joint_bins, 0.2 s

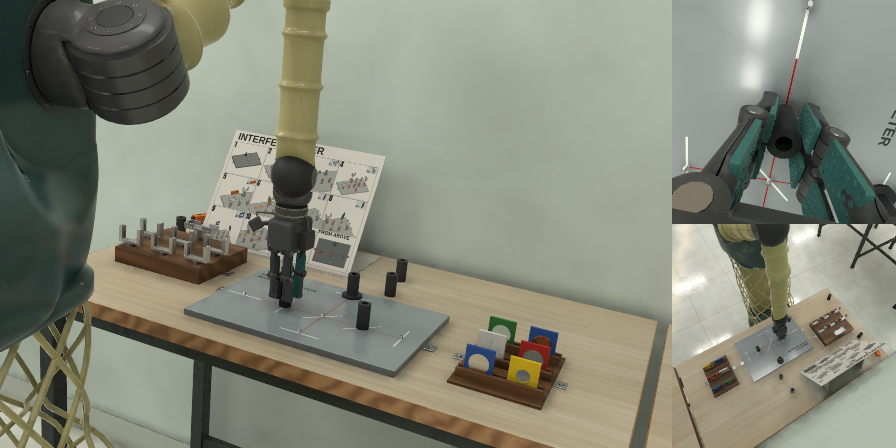R joints 123 7 -5 124 -10 1 -73, 546 -295 41, 0 -1 -100, 96 -26 0, 21. Torso joints 821. Base. Camera -799 -733 590, 93 24 -28, 27 -96 9

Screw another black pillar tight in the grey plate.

128 128 128 128 168 129 172 27 128 128 128 128
